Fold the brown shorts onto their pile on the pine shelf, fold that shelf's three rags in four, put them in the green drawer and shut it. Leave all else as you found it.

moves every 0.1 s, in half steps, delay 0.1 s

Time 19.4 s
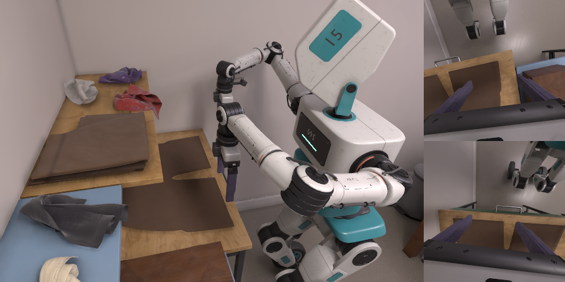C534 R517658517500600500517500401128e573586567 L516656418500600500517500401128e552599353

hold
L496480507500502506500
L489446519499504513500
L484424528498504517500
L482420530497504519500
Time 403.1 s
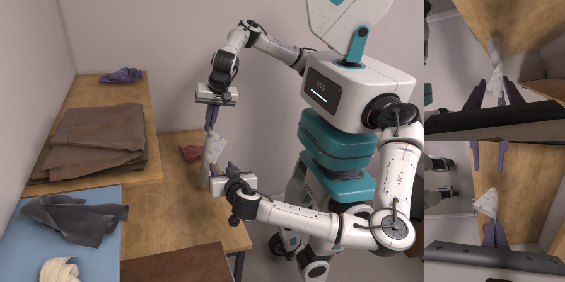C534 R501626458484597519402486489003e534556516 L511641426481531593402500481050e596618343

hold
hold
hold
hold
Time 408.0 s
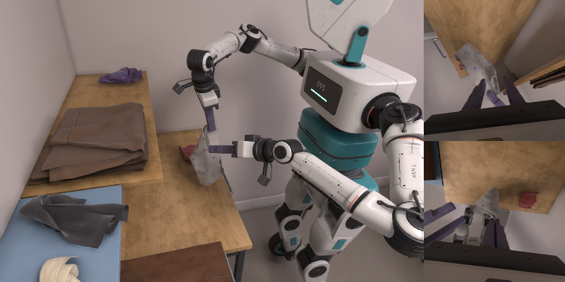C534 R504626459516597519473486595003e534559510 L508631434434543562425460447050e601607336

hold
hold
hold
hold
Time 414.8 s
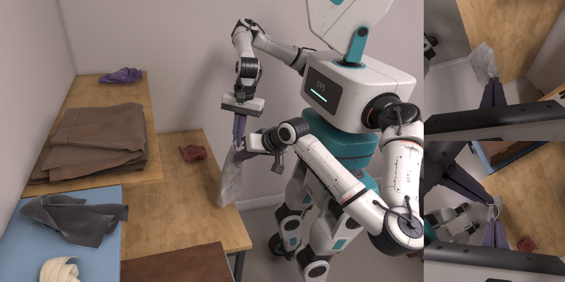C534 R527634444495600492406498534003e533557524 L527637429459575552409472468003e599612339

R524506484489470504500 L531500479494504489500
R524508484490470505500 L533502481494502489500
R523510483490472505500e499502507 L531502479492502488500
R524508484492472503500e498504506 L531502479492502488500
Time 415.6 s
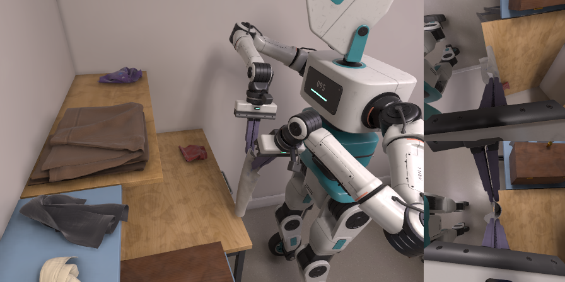C534 R538637437495597474401493491003e532561528 L541637420474586545405484474003e603606335

R522508484492474503500 L530500481494504489500
R512506492494484500500 L518500489495502493500
R504502498
hold
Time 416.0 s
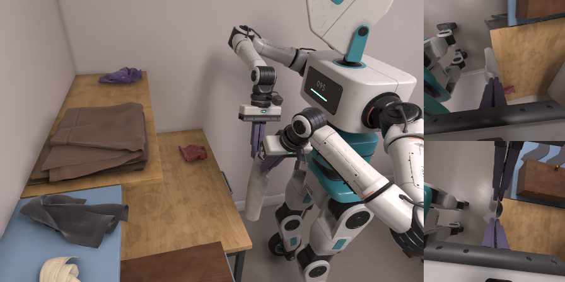C534 R541639434498595469404490476003e531564529 L546638417479588542404489476003e604605335

L501500498
hold
hold
hold
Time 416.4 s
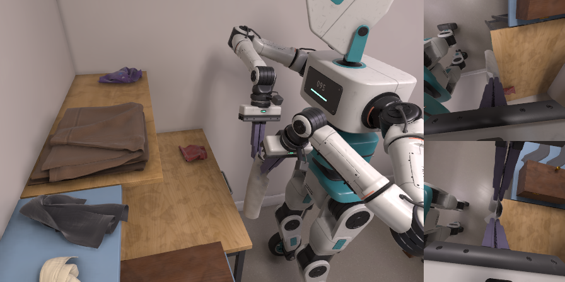C534 R542639434498595469403490476003e531564529 L546638417479588542404489476003e604605334

hold
hold
hold
hold
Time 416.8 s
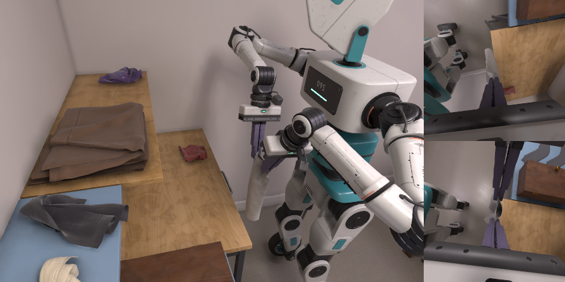C534 R541639434498595469403490476003e531564529 L546638417479588542404489476003e604605334

hold
hold
hold
hold
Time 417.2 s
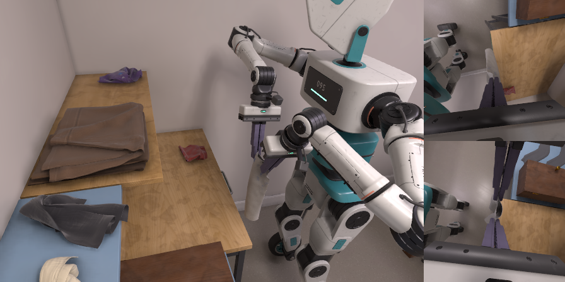C534 R541639434498595469403490476003e531564529 L546638417479588542404489476003e604605334

hold
hold
hold
hold
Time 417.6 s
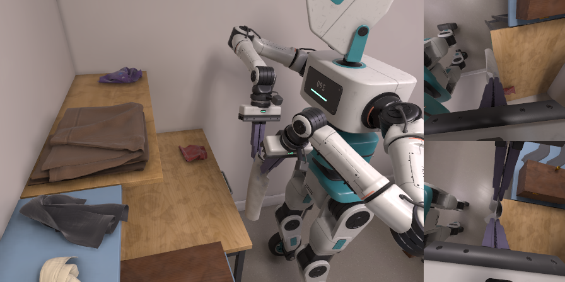C534 R541639434498595469403490476003e531564529 L546638417479588542404489476003e604605334

hold
hold
hold
hold
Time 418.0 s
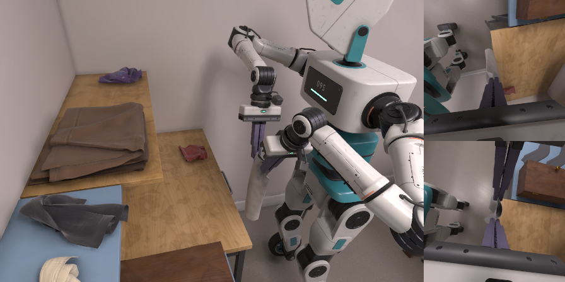C534 R541639434498595469403490476003e531564529 L546638417479588542404489476003e604605334

hold
L500500500
R502508501506500500500 L498506499499500504500
R503516500510500498500 L500512497498500511500
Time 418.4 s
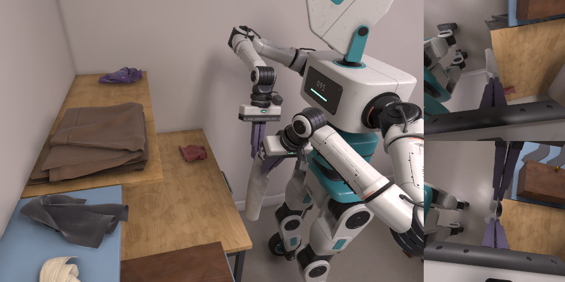C534 R541639434498595469403490476003e531564527 L546638417479588542404489476003e605605334

R503522500511500496500 L500516494495500515500
R504524501512500495500 L500518497495500515500
R504526501512502495500 L500522497495500515500
R503528500513500498500 L501524496498500514500
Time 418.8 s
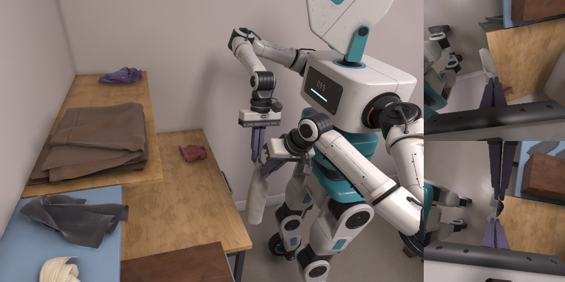C534 R542644434501598478403496475003e530565521 L546642416470587539405478476003e610605333

R503530500511500499500 L501526496498500511500
R504532501510500501500 L503530497498502509500
R503534503510500501500 L503536497498500506500
R503536500513500501500 L504540495498500506500
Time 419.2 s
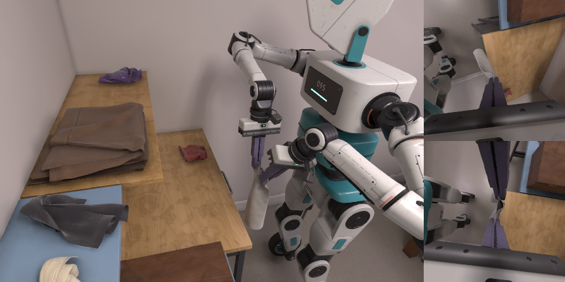C534 R543650434502599486403498475003e530568515 L546648416463585538407470477003e616606332

R504538501513500501500 L504544495499500507500
R504536501510500501500 L504546495500500506500
R502522501 L503528497
L501508498
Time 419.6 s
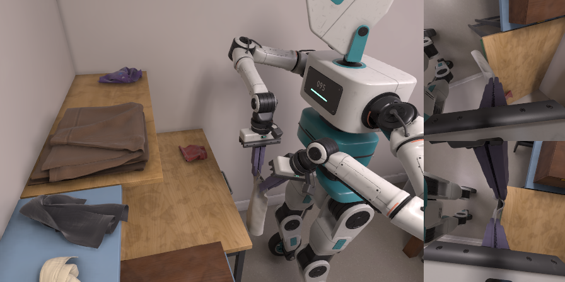C534 R544658434502600495403500475003e531571509 L547658415460584537409466477003e621607331

hold
hold
hold
hold
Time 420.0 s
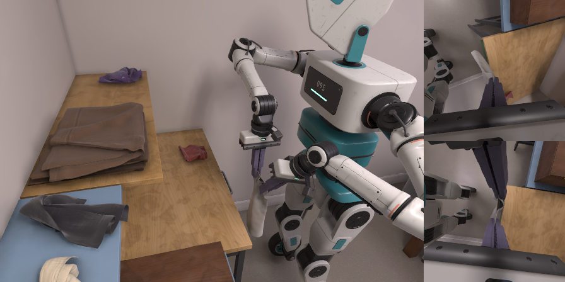C534 R544659434501600494403500475003e531571509 L547658415460584537409466477003e621607331

hold
hold
hold
hold
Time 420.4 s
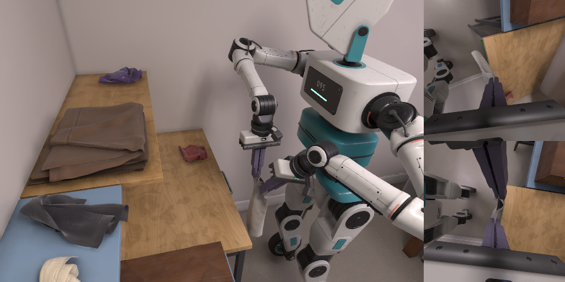C534 R544658434501600494403500475003e531571509 L547658415460584537409466477003e621607331

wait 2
R497502500 L497500497
R483502496 L484502494
R469502489 L469502487
R462504486 L461502484
R459504486e502504489 L461504484
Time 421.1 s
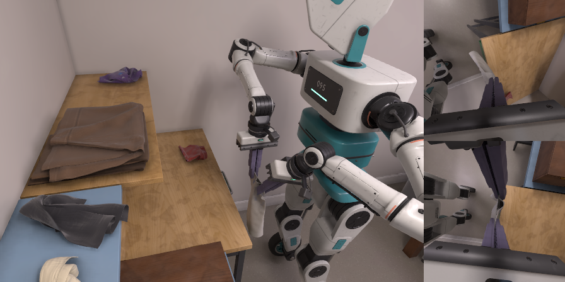C534 R540659432502600494403500475003e530572508 L542658413460584537409466477003e619609332

R460506489 L461506487499500502500
R461506490 L461506487
R461508490 L461508487e480504504
R460512489500500503500 L462510488
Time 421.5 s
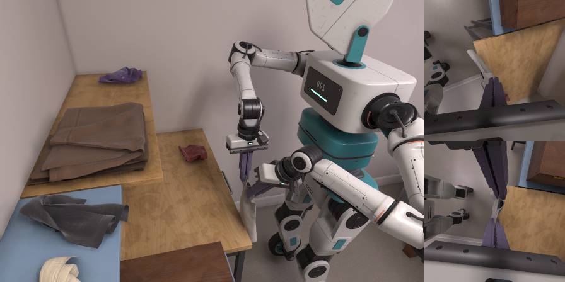C534 R532660430502600495403500475003e531573507 L535659411460584537409466478003e615611333

R460514491 L461512490500498503500
R460514491 L461514490
R463514491 L462514488499500502500
R463516491500500503500 L464516490497500503500
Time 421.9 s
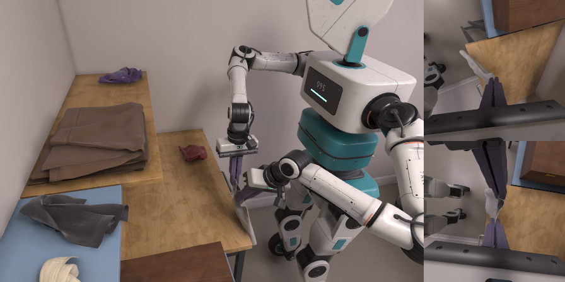C534 R523663428501600495403500475003e531578503 L525663408459583537409465477003e610614336

R463518491499500504500 L464518490
R463520491 L464518490500500503500
R464522493499500504500 L465520491500500503500
R464522493 L468522491499500504500
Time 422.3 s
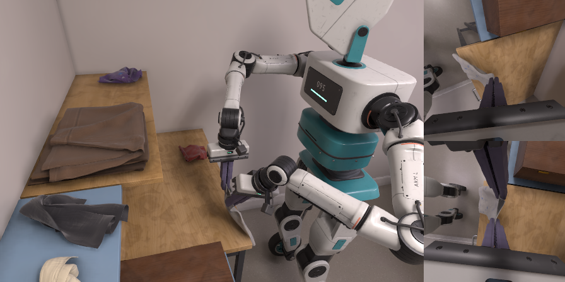C534 R516667426499600494403498475003e531581501 L518666407458583536410464477003e607616337

R465524491 L468522491
R467524492499500504500 L468524491499500504500
R467526492 L468524491
R467524492499500504500 L468524491499498504500
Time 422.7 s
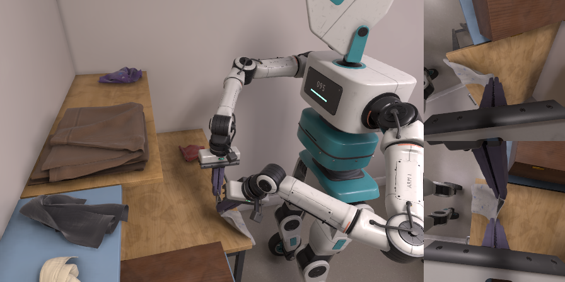C534 R507673424497600494403495475003e532587496 L510672405456582536410461478003e603620340

R468526494499500504500 L469526489
R468528494499500504500 L473528492499500504500
R471530494499500504500 L473528492
R471528494 L474528493499500504500
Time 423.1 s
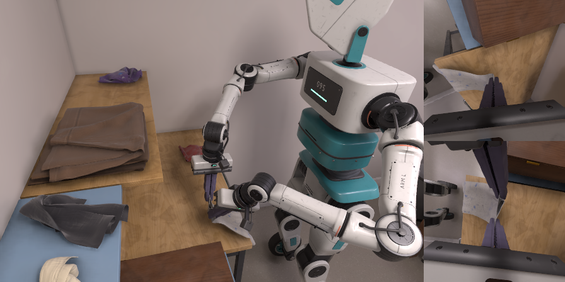C534 R501679422495600493403493476003e534592492 L503678403454581536412459478003e600623343

R483518496 L484518494
hold
hold
hold
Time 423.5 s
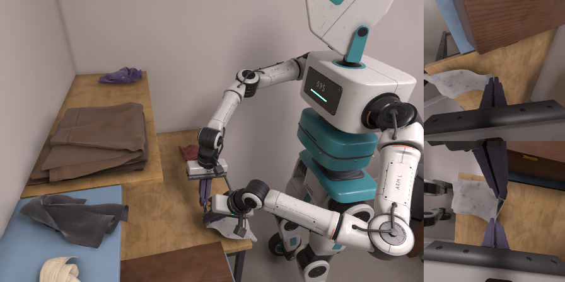C534 R498682421494600493403492475003e535594490 L500681402452581535412458478003e599624344

hold
R499500502
hold
hold
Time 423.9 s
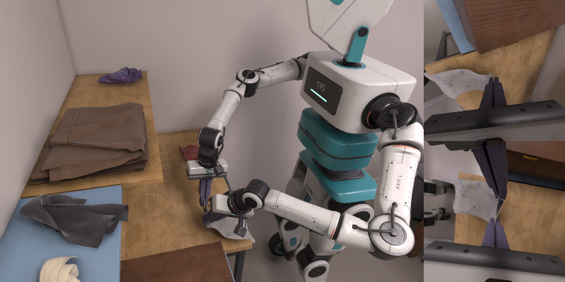C534 R498682421494600493403492476003e535594490 L500681402452581535412458478003e599624344

hold
hold
hold
hold
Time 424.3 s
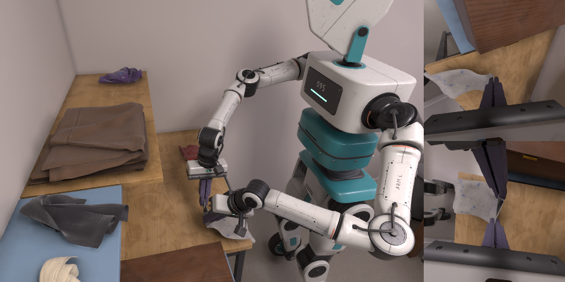C534 R498682421494600493403492476003e535594491 L500681402452581535412458478003e599624344

hold
hold
hold
hold
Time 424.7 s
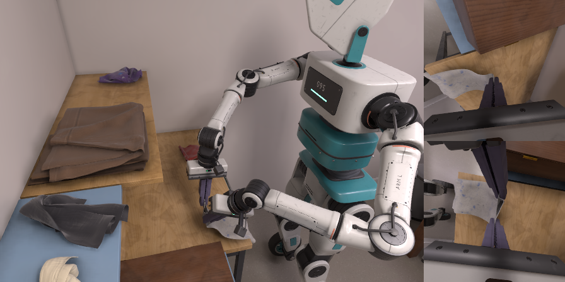C534 R498682421494600493403492476003e535594491 L500681402452581535412458478003e599624344

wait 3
R492500501500500503500 L493498499499500502500
R482498500499500504500 L483498498499500504500
R479498500499500504500 L480498499499500504500
R479500500499500504500 L480498499499500504500
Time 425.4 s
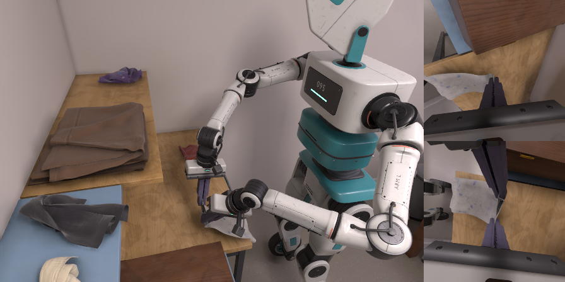C534 R495681421491599492404490476003e536594490 L498681402451580535413456478003e598625345

R479500500498500506500 L480498499499500504500
R479498500498500506500 L479498500499500504500
R477498502499500504500 L479498500499500504500
R480500501499500504500 L482498500499500504500
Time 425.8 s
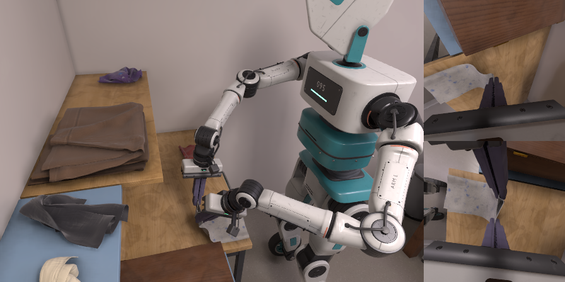C534 R490681421488599491404486476003e536595490 L493680402449579534414453479003e596625347

R489500501 L489498498499500504500
hold
hold
hold
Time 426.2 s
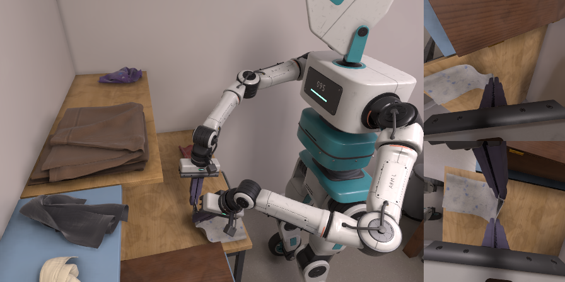C534 R489681421487599491404485476003e536595489 L492680402447578534415451479003e595626347

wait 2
R516500500500500503500 L518500500500500503500e516492488
R534500500500500506500 L537498500499500504500
R541498501499500507500 L544498501498500506500
R541500504498500506500 L543500503499500504500
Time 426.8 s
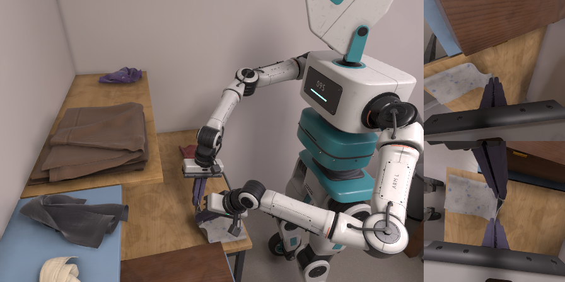C534 R494681421484598491405482476003e534591494 L497680402445577533416449479003e601624344

R540502506499500504500 L541500504500500506500
R540504506499500504500 L540502503499500507500
R540506506499500504500 L540506503498500506500
R540510506499500504500 L540510506499500504500
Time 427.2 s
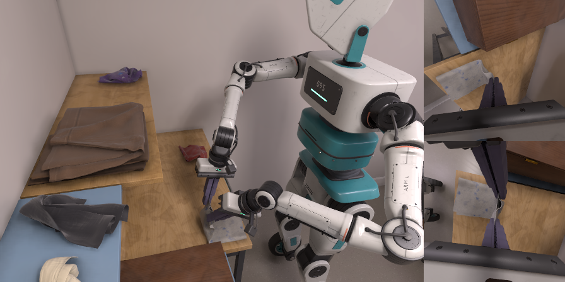C534 R502682422479597489406477476003e532587498 L506680403442574532419445480003e609624341

R539514507500500506500 L540514506499500504500
R537516506499500507500e501484498 L539516504498500506500
R537518506498500506500 L536516505499500507500
R536518505499500504500 L534518503499500507500
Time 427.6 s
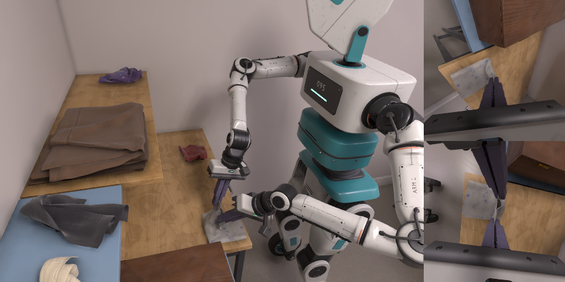C534 R511685423475596488407472476003e532585498 L514683404438572531421442480003e617625339

R533520505500500506500 L533520505498500506500
R533524505499500507500 L533524505498500506500
R533528505498500506500 L533526505499500507500e539516507
R530530505498500506500 L530528505499500507500e543522511
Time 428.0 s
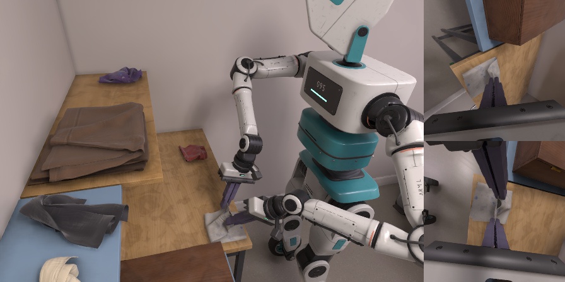C534 R518690424470595487408468477003e533586496 L521688405435570530424437481003e625627339

R527530505499500507500e502526494 L527530505499500507500e544528517
R524530505499500507500e500538500 L524530503498500509500e545530521
R521532503498500509500e503538497 L523532501498500509500e549532526
R519530503498500509500e505538497 L520532501498500509500e546532529
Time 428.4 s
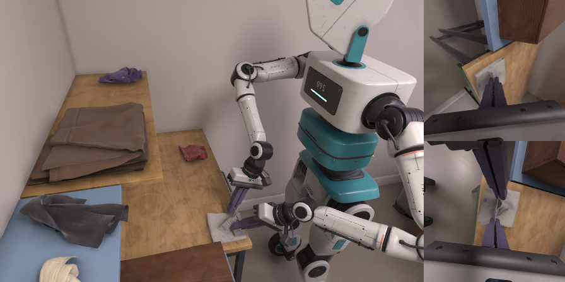C534 R524695425466593486410463477003e533590495 L527694406431566530428433482003e632632342

R513520503e503526500 L513520501e530522521
Le511508509
hold
hold
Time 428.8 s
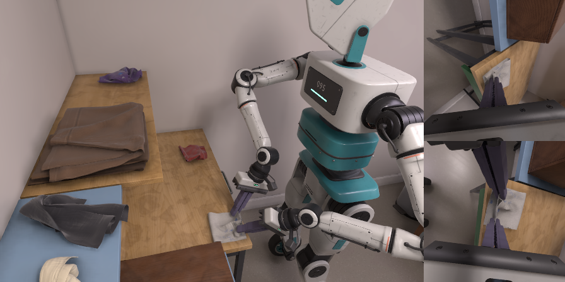C534 R526700425462591485411460478003e534595495 L530698406429564529430431482003e638636347

R502500501500500500509 L503500500500500500510
R502500501502500501515 L504500501500500500513
R504500501 L504500501e512508508
R509498502500500500500 L507498501e515508510
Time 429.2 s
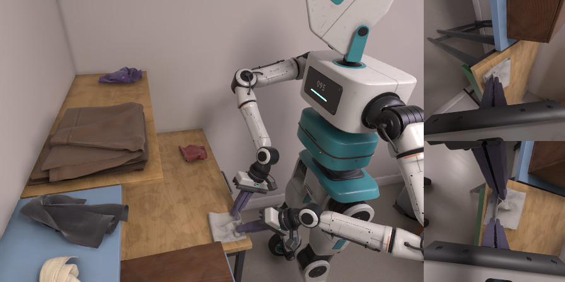C534 R527700426462591485411459477008e534596495 L530698406429564529430431482003e640637347

R516490503497500500500 L516492500500500494500e513500503
R522484506496498499500 L523484501502500489504e508490494
R529470509496498499500 L531468501504500483500e503474479
R532454515497498497500 L537454497506500478500e493456465
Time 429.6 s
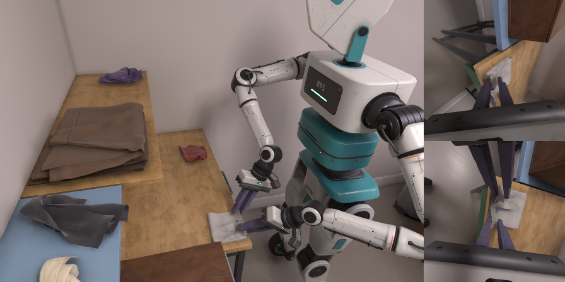C534 R531697427462591483411459478018e533593497 L534696407433568530426435482020e642634346

R520438526499500492503 L530438497508500475500e476446458
R504434535502500486500 L518432494507500474500e465450461
R498456527 L508456497504500483500e474470478
hold
